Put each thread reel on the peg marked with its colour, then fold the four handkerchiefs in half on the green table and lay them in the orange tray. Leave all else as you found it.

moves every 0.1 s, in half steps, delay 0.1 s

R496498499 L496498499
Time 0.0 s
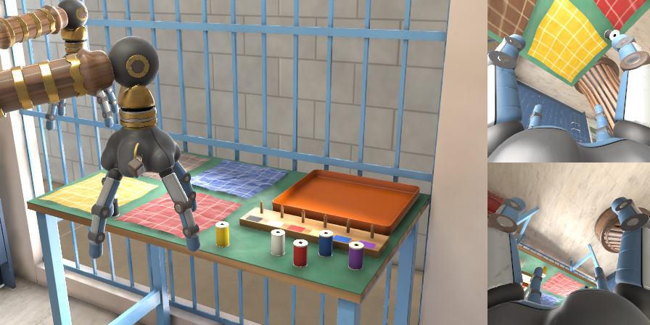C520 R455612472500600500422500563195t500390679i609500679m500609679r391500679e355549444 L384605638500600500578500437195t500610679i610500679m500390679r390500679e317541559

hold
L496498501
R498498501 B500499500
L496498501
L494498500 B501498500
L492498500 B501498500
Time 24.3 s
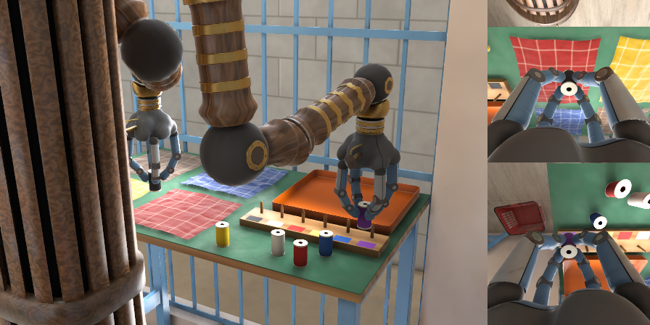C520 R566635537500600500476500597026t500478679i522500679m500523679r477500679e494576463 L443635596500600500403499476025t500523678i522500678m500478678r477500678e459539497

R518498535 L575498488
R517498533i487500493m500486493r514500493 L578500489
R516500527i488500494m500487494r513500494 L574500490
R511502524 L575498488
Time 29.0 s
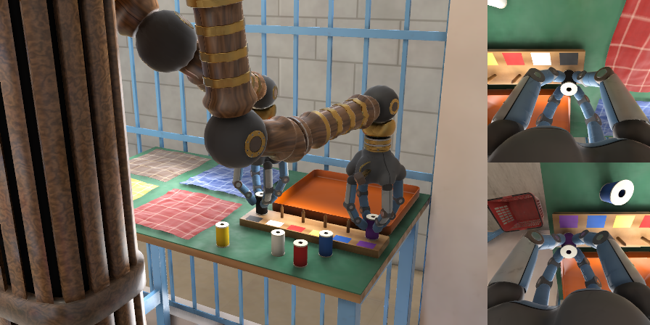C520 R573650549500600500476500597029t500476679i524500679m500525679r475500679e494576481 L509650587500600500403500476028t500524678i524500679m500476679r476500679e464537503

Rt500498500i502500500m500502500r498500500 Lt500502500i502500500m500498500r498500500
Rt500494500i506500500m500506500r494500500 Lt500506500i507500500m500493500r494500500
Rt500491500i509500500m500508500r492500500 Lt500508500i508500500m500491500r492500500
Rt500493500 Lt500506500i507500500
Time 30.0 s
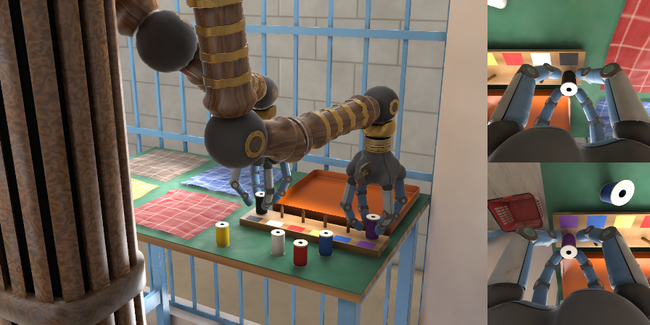C520 R573650549500600499476500597048t500467679i534500679m500534679r466500679e494576481 L509650587500600500403500476047t500533678i533500679m500467679r467500679e464537503

R498482499 L498482499
R496474499 L498474501
R496468499 L498466501e511484493
R498464501 L498462499e512482491
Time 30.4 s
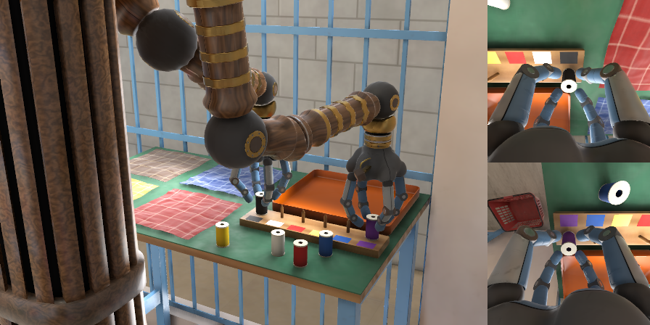C520 R573646549500600500476500597048t500467679i534500679m500534679r466500679e494576480 L509646588500600500403500476047t500533678i533500679m500467679r466500679e465535501

R498466499 L496462499e510484491
R491470496500502500500 L485468500
R482478495500506500500 L471476502
R473488491500508500500 L454486504
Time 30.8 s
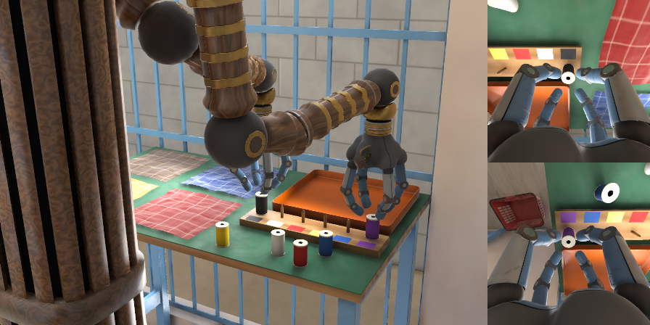C520 R572639549500600500477500597048t500467679i534500679m500534679r466500679e494576478 L507638588500600500403500476047t500533678i533500679m500467679r466500679e465533498

R463494487500510500500 L441494504
R455498485500514500500 L427498505
R450498483500518500500 L415498509e482514486
R447500481501518502500e505498443 L409500508e480514489
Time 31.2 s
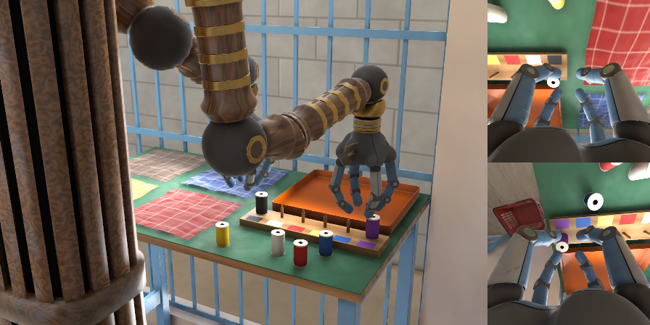C520 R564638546501600500487501599048t500467679i534500679m500534679r466500679e493576467 L493637589500600500403500476047t500533678i533500679m500467679r466500679e461536494

R448500483501518502500 L410500506e479516491
R448500483501518502500 L411500508e478518494
R448502483501516502500 L411500508e478518496
R455506485500514500500 L409500508e479518498
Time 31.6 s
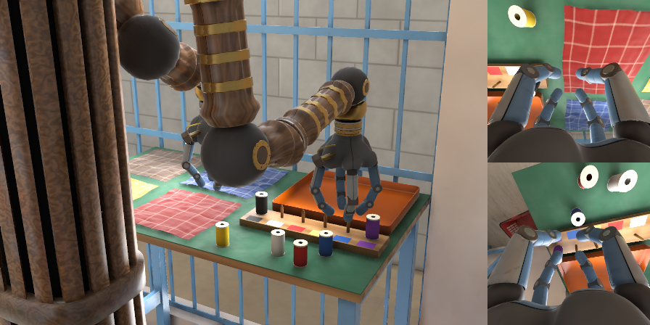C520 R551639541500600500503500600048t500467679i534500679m500534679r466500679e494575454 L471637591500600500403500476047t500533678i533500679m500467679r466500679e455540491

R461512488500512500500 L409500508e479520499
R471518491501510502500 L411500508e500504506
R479522493501506502500 L411498510e516492512
R489528497 L411500510e506502513
